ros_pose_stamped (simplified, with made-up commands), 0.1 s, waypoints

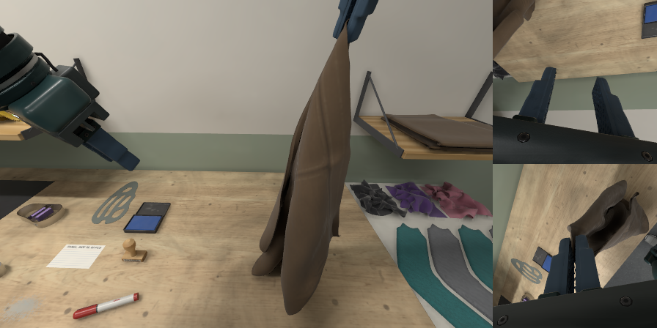R 416 -125 1222, 40 1 -92, -73 -60 -32, 4. L 371 185 1067, 43 -24 -87, 51 86 1, 40. Base. Head 0 32. Camera 119 0 1209, 85 0 -52, 0 -100 0
right_pose: {position: {x: 0.4164, y: -0.1252, z: 1.2224}, orientation: {x: -0.877, y: 0.435, z: -0.179, w: 0.096}}
right_gripper: {position: 0.0041}
left_pose: {position: {x: 0.3714, y: 0.1852, z: 1.0671}, orientation: {x: 0.254, y: 0.933, z: -0.063, w: 0.246}}
left_gripper: {position: 0.0396}
base: {forward: 0.0000, left: 0.0000, turn_left: 0.000}
head: {pan: 0.000, tilt: 0.551}

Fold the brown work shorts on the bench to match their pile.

right_pose: {position: {x: 0.4164, y: -0.1254, z: 1.2221}, orientation: {x: -0.861, y: 0.465, z: -0.177, w: 0.103}}
right_gripper: {position: 0.0061}
left_pose: {position: {x: 0.3709, y: 0.1861, z: 1.0685}, orientation: {x: 0.250, y: 0.934, z: -0.059, w: 0.246}}
base: {forward: -0.0002, left: 0.0004, turn_left: 0.000}
